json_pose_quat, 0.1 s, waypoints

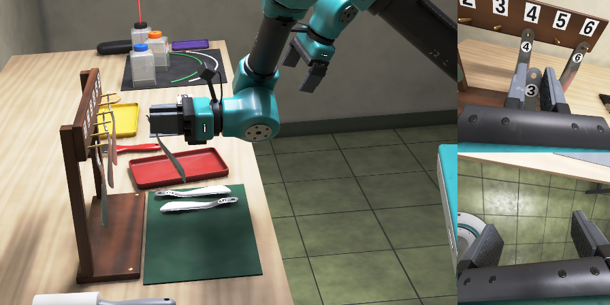R 472 -314 964, 48 -9 -87, 46 -82 34, 94. L 697 122 1014, 96 28 6, 28 -96 3, 21. Camera 308 1402 1512, 18 -90 -40, -98 -17 -6
{"right": {"position": [0.472, -0.314, 0.964], "rotation": [0.117, 0.928, 0.276, 0.222], "gripper": 0.094}, "left": {"position": [0.697, 0.122, 1.014], "rotation": [0.092, -0.679, -0.105, -0.720], "gripper": 0.021}}

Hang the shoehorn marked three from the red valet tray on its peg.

{"left": {"position": [0.702, 0.179, 1.039], "rotation": [0.099, -0.596, -0.076, -0.793], "gripper": 0.000}}
